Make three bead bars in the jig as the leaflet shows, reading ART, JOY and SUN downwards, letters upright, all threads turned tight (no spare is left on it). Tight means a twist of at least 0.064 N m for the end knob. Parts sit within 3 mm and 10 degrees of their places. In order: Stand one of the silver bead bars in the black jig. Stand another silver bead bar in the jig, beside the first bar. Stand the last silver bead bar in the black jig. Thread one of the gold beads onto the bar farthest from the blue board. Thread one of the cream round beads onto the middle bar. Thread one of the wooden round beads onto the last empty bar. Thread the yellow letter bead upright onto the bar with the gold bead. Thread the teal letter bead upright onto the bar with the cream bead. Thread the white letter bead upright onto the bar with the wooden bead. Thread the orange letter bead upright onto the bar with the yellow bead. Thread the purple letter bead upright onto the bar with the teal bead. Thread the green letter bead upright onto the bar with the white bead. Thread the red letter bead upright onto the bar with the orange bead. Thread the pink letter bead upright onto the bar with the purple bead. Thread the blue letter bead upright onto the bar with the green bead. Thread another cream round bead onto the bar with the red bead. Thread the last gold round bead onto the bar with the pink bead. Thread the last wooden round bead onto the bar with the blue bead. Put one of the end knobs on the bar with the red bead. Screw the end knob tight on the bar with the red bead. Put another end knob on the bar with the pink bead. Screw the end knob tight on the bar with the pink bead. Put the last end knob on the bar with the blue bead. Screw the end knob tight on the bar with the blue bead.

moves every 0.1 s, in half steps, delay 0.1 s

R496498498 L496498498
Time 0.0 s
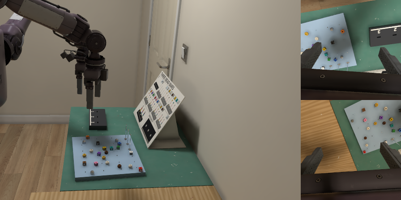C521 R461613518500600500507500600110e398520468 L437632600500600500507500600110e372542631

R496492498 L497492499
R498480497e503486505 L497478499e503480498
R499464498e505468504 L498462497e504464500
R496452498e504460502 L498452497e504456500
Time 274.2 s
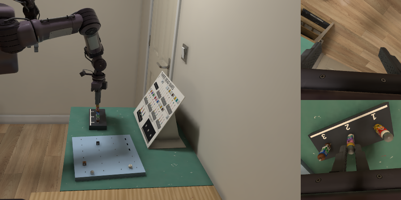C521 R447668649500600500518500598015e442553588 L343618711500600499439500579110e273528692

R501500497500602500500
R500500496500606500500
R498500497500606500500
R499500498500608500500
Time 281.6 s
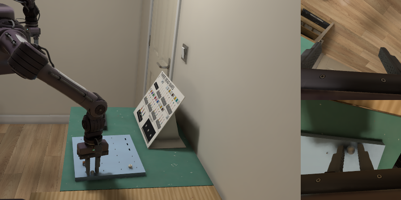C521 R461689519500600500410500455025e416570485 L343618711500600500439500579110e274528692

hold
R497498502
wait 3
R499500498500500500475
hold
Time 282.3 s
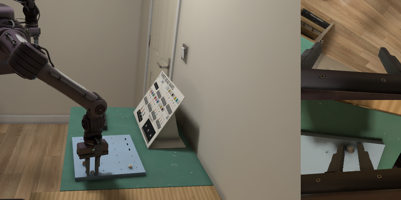C521 R461689520500600500410500455025e416570485 L343618711500600499439500579110e274528692

R498498501
hold
hold
hold
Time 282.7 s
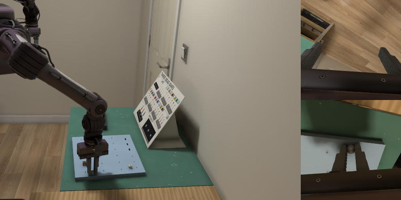C521 R461689520500600500410500455014e417570485 L343618711500600500439500579110e274528692

R498486501500498500500
R497466507500492500500
R495454529500470500500
R492454564500434500500
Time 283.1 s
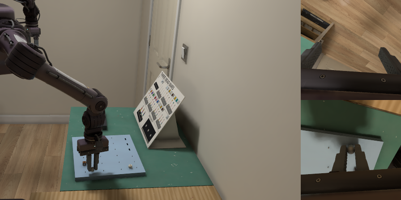C521 R461684521500600500413500450014e415570484 L343618711500600500439500579110e274528692

R491462588500406500500
R490472601500394500500
R490476605500390500500
R489476608500390500500
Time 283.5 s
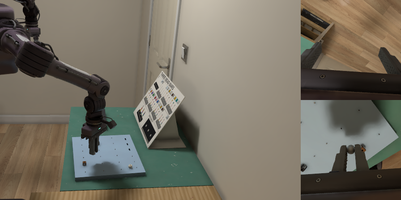C521 R459677541500600500468500405014e420570488 L343618711500600499439500579110e274528692

R488476606500390500500
R488474606500390500500e569498565
R489474608500390500500e568492575
R491474607500390500500e563492583
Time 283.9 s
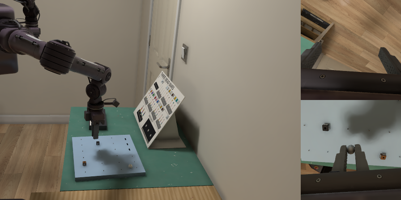C521 R457671565500600500551500414014e434570500 L343618711500600500439500579110e274528692

R488476606501390502500e558490589
R489474608503390501500e550482596
R488472606502388499500e544482597
R490472605500388500500e537482604
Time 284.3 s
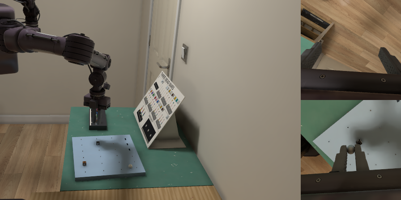C521 R455666589500600500598500482014e447567519 L343618711500600499439500579110e273528692

R488474606500390500500
R489472608502390499500
R491472602502392499500
R491476595500398500500
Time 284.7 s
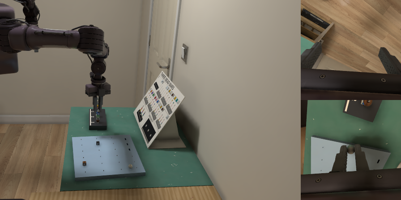C521 R452660613500600500578500562014e453563542 L343618711500600499439500579110e273528692

R491486581500412500500
R494500565502428499500
R496512543503450501500
R498518520501474502500
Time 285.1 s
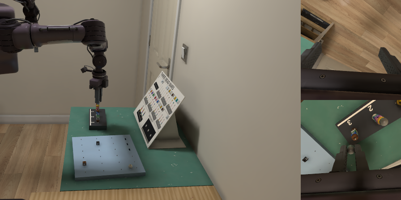C521 R450659631500600500527500596014e452559561 L343618712500600499439500579110e273528692

R500516504500490500500
hold
hold
hold
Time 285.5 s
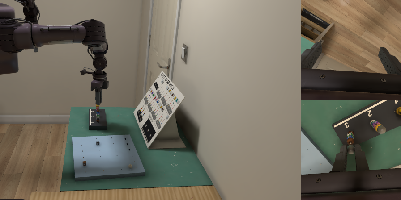C521 R450661632500600500520500598014e452561565 L343618711500600499439500579110e273528692

hold
hold
R500500496
hold
R500500496
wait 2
R498510497
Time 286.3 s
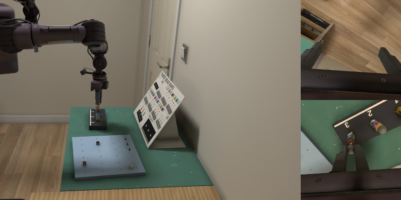C521 R450661632500600500520500598014e452561565 L343618711500600499439500579110e273528692

R498522497e499506510
R498522497
R499516498
R499512498
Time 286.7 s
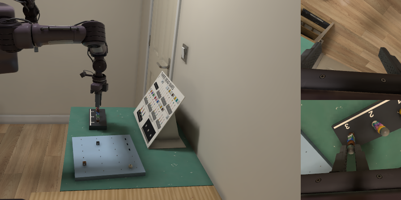C521 R450665632500600500520500598014e451562566 L343618711500600499439500579110e273528692

R499508498
hold
hold
R501500497500530500500
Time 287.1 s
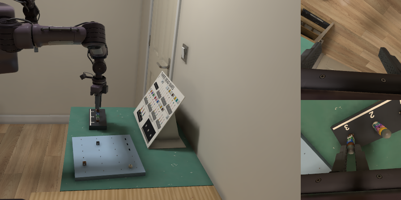C521 R450667632500600500520500598014e451563566 L343618711500600499439500579110e273528692

R501500497500562500500
R501500497502586499500
R501500497502602499500
R501500497500606500500
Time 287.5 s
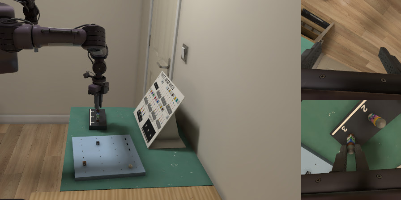C521 R450667632500600500558500582014e452566565 L343618711500600499439501579110e273528692

R501500497500608500500
R501500497500610500500
R501500497500608500500
R501500497500608500500e499514503
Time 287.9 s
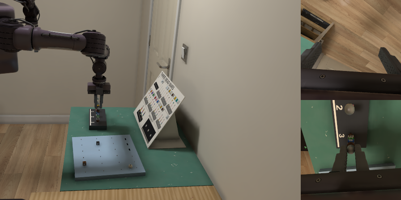C521 R450667632500600500599500512014e452572563 L343618711500600499439501579110e273528692

R501500497499608498500e499500506
R501500497499608498500
R501500497502608499500e500498504
R500500496502608499500
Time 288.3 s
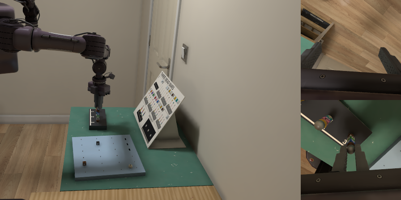C521 R450667632500600500576500435014e452574563 L343618711500600499439500579110e273528692

R500500496500608500500e500498507
R500500496500610500500e500494507
R500500496500608500500
R500500496500608500500e499502503
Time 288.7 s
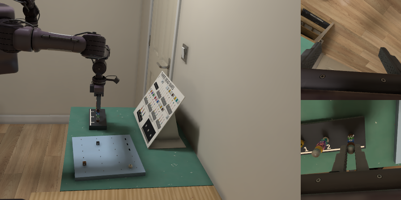C521 R451667632500600500503500400014e452573562 L343618711500600499439500579110e273528692

R500500496500610500500e499496510
R500500496500608500500e500496507
R500500496500608500500
R498500497500608500500e499504506
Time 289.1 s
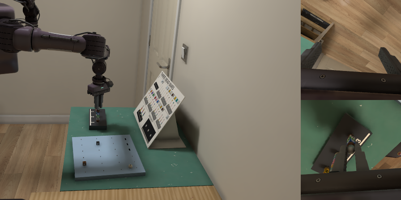C521 R451667632500600500428500430014e452573562 L343618711500600499439500579110e273528692

R498500497500608500500e499500506
R498500497500608500500e499498510
R498500497501610502500e500502507
R499500498501610502500e499502503
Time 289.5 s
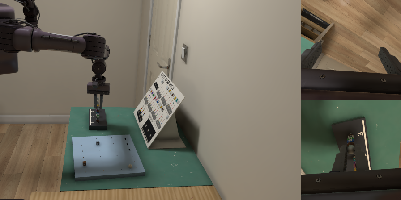C521 R450667632501600500400501506014e452573562 L343618711500600499439500579110e273528692

R499500498500608500500e499502506
R499500498500600500500
R499500498500588500500e498514501
R500500496500554500500
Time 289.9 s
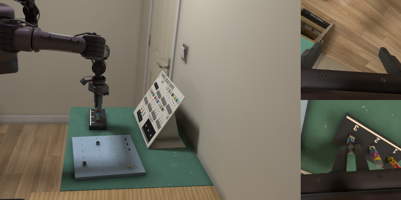C521 R450667632500600500436500577014e452574562 L343618711500600499439500579110e273528692

hold
hold
hold
R501500497500500500510
R501500497500500500508
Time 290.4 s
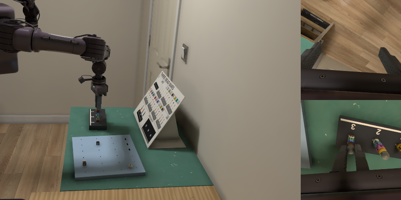C521 R450667632500600500456500590014e452575562 L343618711500600499439500579110e273528692

hold
hold
hold
R499500498
R499498498500484500500
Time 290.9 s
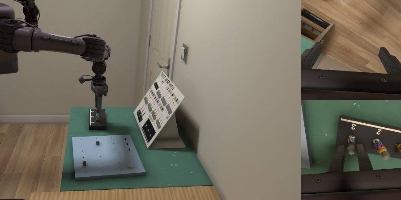C521 R450668632500600500456500590022e452575562 L343618711500600499439500579110e273528692

R499498498500456500500
R501498497502428499500e501484509
R499500498500406500500
R499498498500394500500
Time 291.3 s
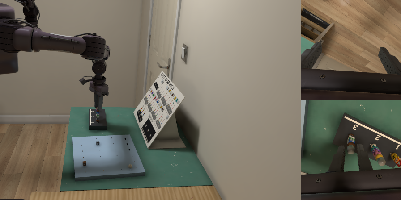C521 R450668632500600500430500572022e452573563 L343618711500600499439500579110e273528692

R498498497500392500500e499478510
R501498497500392500500
R501500497500392500500e500476512
R500500496500392500500
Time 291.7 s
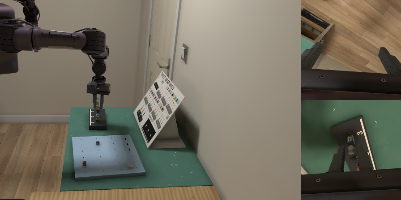C521 R450667632500600500400500498022e452568564 L343618711500600499439500579110e273528692

R498498497500392500500
R499498498500392500500e497472514
R499500498500392500500
R499498498500392500500
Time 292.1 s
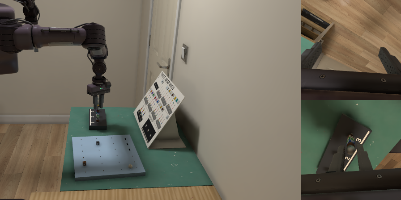C521 R450668632500600500434500425022e451563566 L343618711500600499439500579110e273528692

R498498497500392500500e494474513
R501498497500392500500
R501498497500392500500
R501498497501392502500e497492507
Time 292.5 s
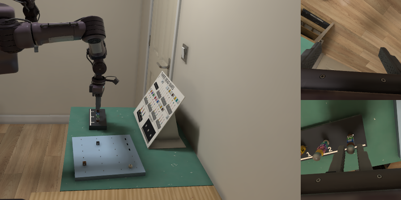C521 R450668632500600500511500401022e450557569 L343618711500600499439500579110e273528692

R501500497500392500500e502508499
R500500496500392500500e502510499
R500500496500392500500e499502503
R499498498500390500500e499500503
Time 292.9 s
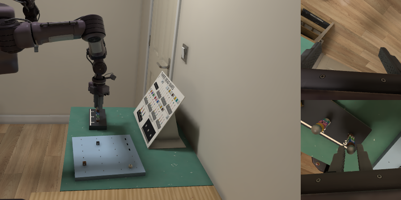C521 R450668632500600500581500441022e450556570 L343618711500600499439500579110e273528692

R499498498500392500500e499500503
R499500498500392500500e499500503
R499500498500392500500e501506502
R500498496500392500500
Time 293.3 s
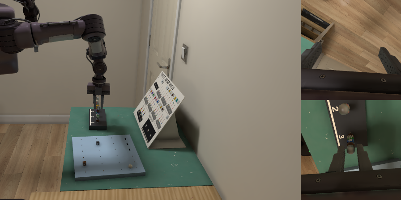C521 R450668632500600500598500521022e450556570 L343618711500600499439501579110e273528692

R500498496501392502500e499502503
R499498498500396500500
R501500497500402500500
R499498498500426500500
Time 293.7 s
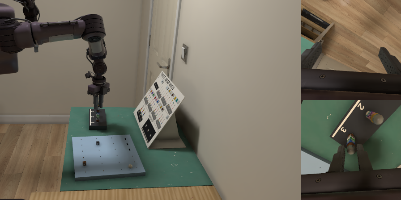C521 R450668632500600500552500586022e450555570 L343618711500600499439500579110e273528692

R498498497500466500500
hold
hold
R501500497500502500488
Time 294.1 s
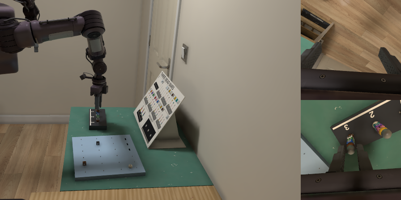C521 R450668632500600500520500598022e449553572 L343618711500600499439501579110e273528692

hold
hold
hold
hold
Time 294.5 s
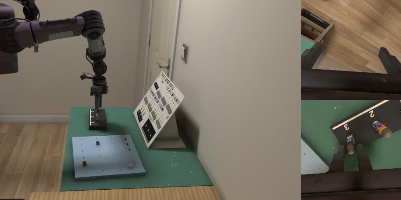C521 R450668632500600500521500598016e449553572 L343618711500600499439500579110e273528692

R500498496500500500494
R500498496500504500500
R500500496500530500494
R500500496500560500500
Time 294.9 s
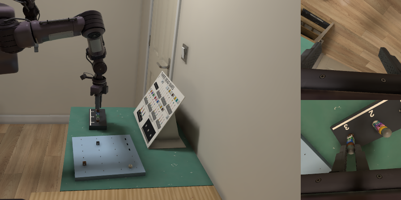C521 R450668632500600500525500597015e449553572 L343618711500600499439500579110e273528692

R498500497500584500500
R498500497500600500500
R500500496500606500500
R500498496500608500500
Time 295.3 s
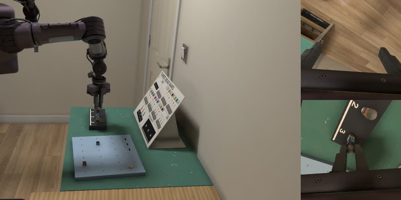C521 R450668632500600500580500560014e450558569 L343618711500600499439500579110e273528692

R499500498500608500500
R499500498500608500500
R499500498500608500500
R501500497502608499500e503522493
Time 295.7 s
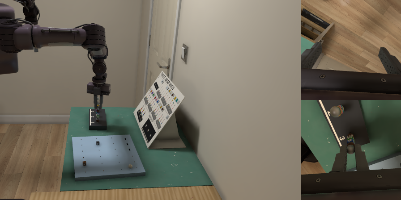C521 R450668632500600500598500481014e452565566 L343618711500600499439500579110e273528692

R501500497502608499500
R498500497500608500500
R501500497500608500500
R501500497500608500500
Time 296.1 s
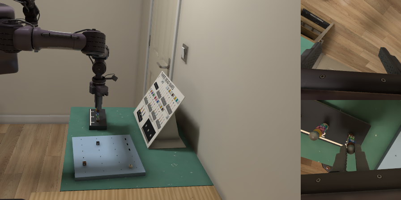C521 R450668632500600500552500415014e452570564 L343618711500600499439501579110e273528692

R498500497500608500500e499518498
R498500497500608500500e499504503
R501500497500608500500e499500503
R501500497500608500500e499506506
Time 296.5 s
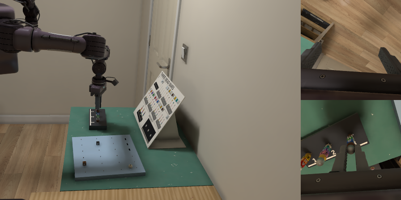C521 R450668632500600500472500404014e452573562 L343618711500600499439500579110e273528692

R498500497500610500500e499500503
R499500498500610500500
R501500497500608500500e499500506
R501500497500608500500
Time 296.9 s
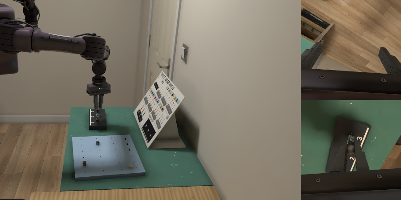C521 R450668632500600500410500457014e452574562 L343618711500600499439500579110e273529692

R499500498500608500500e499502506
R498500497500608500500e500496507
R500500496500608500500e500496504
R501500497500608500500e499498503
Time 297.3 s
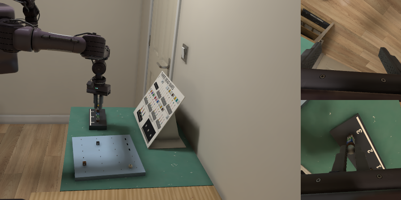C521 R450668632500600500407500537014e452573563 L343618711500600499439501579110e273528692

R501498497500602500500
R501500497500588500500
R500500496502552499500
R500498496502518499500
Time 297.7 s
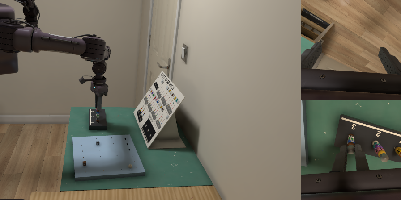C521 R450668632500600500453500588014e452575562 L343618711500600499439500579110e273528692

hold
hold
R499500498499500498510
R499500498499500498507
hold
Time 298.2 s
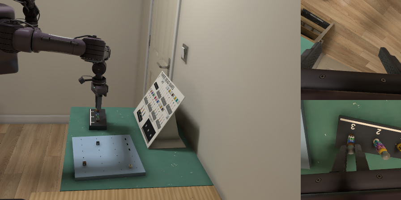C521 R450668632500600500456500590014e452576562 L343618711500600499439500579110e273528692

hold
R501498497500494500500
R500498496500470500500
R498498497500440500500e500484504
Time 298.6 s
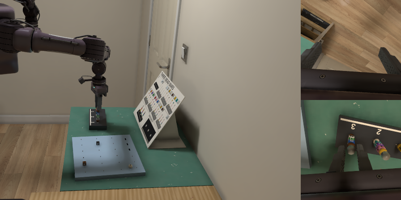C521 R450668632500600500455500589021e452576562 L343618711500600499439500579110e273528692

R499498498500416500500
R499498498500400500500
R499500498500394500500e498474508
R498500497500392500500
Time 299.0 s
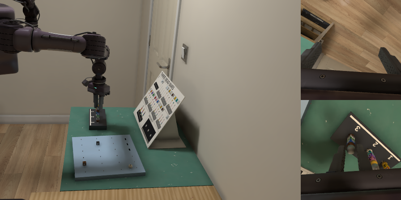C521 R450668632500600500412500548021e452572563 L343618711500600499439500579110e273528692

R501498497500390500500
R501498497500392500500
R501498497500392500500e497476514
R498498497500392500500
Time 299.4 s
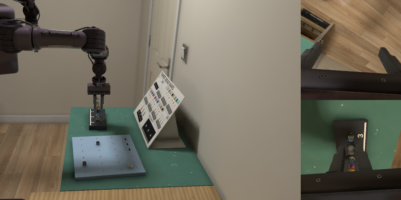C521 R450668632500600500405500467021e452567565 L343618711500600499439500579110e273528692

R499498498500392500500
R499498498500392500500e494472518
R500498496500392500500
R501498497500392500500
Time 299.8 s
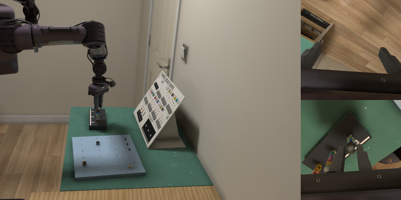C521 R450668632500600500460500408021e451561567 L343618711500600499439500579110e273528692

R499500498500392500500
R499500498502392499500e496490509
R500498496500392500500e499498503
R500498496500392500500
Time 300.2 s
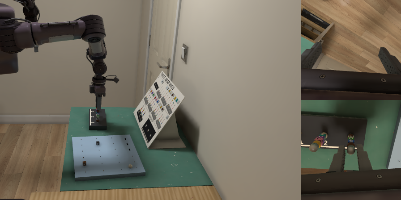C521 R450668632500600500541500409021e450557570 L343618711500600499439500579110e273528692

R499500498500392500500e499502503
R499498498500392500500e502508499
R500498496500392500500e500502500
R501498497500390500500e499502503
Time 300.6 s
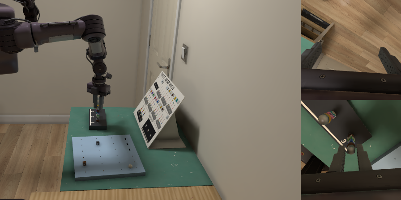C521 R450668632500600500595500469021e450557570 L343618711500600499439500579110e273528692

R498500497500390500500
R501500497500392500500e499500503
R501498497500392500500e501508502
R500500496500394500500e501506502
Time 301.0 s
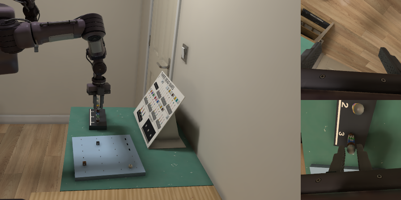C521 R450668632501600500587500550021e450556570 L343618711500600499439500579110e273528692

R500500496500398500500
R498500497500410500500
R500496500500446500500
R499498498
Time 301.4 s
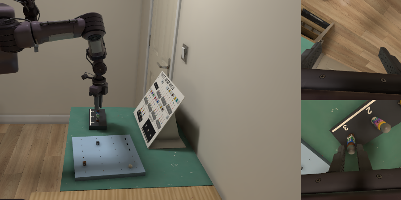C521 R450668632500600500528500596021e449554571 L343618711500600499439500579110e273528692

hold
hold
R500498496500500500488
hold
hold
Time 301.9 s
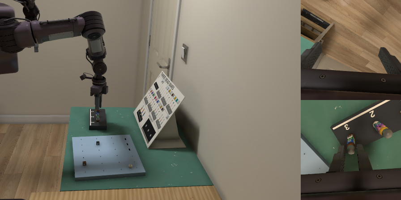C521 R450668632500600500520500598021e449554571 L343618711500600499439500579110e273528692

hold
hold
hold
R499500498501506502500
R499500498501530502494
